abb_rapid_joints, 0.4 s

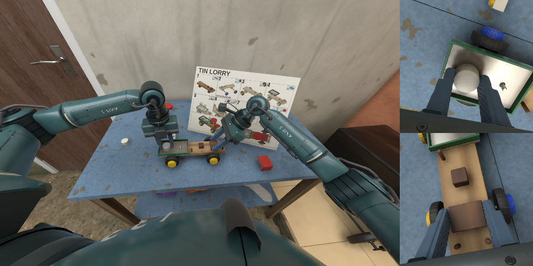R joints 57 16 -55 83 -95 85 -53, 466 39 68, -19 58 -79, 95 30 -1, 42. L joints 73 54 -74 115 -98 96 84, 410 218 78, 0 -1 -100, 40 -92 1, 30. Torso joints 294. Base. Head 13 44. Camera 109 18 466, 70 16 -69, 22 -98 0
T_ROB_R: MoveAbsJ [57.5,16.1,-55.0,82.6,-94.7,84.7,-52.7], vmax, fine, tool0;
T_ROB_R: g_MoveTo 41.5;
T_ROB_L: MoveAbsJ [72.9,53.6,-73.8,115.3,-98.1,96.0,83.6], vmax, fine, tool0;
T_ROB_L: g_MoveTo 29.7;
Set_torso [293.8];
Set_base [0.0,0.0,0.0];
Set_head [12.7,44.0];

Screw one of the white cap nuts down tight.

T_ROB_R: MoveAbsJ [57.5,16.0,-55.0,82.6,-94.7,84.8,-52.6], vmax, fine, tool0;
T_ROB_R: g_MoveTo 36.6;
T_ROB_L: MoveAbsJ [74.6,53.9,-75.9,115.3,-97.4,94.9,28.9], vmax, fine, tool0;
T_ROB_L: g_MoveTo 23.9;
Set_head [12.6,44.0];
